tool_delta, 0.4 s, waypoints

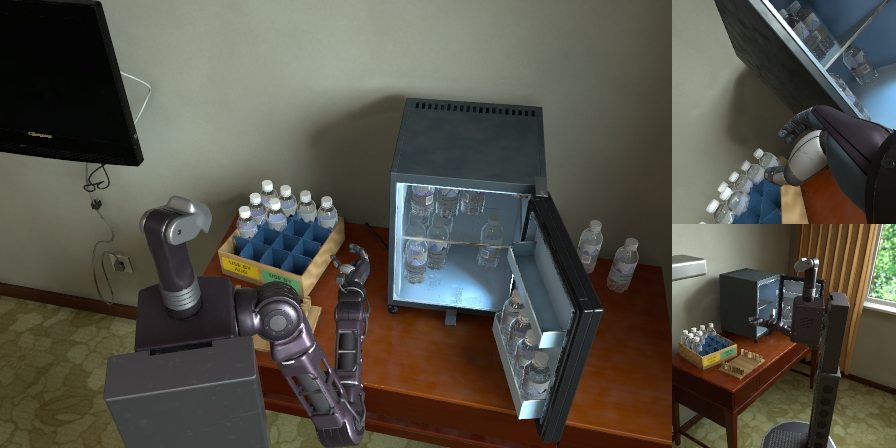R -23 1197 1249, -54 4 84, 84 0 54, 42, tips 12 12 105, 20 67 105, 5 66 105, -9 34 55, -18 33 50. Base. Camera 1425, -2 66 75, 100 3 0

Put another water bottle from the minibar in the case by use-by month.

R500500500500500501499t500500500i500500500m500501500r500500500l500500499 B531555386
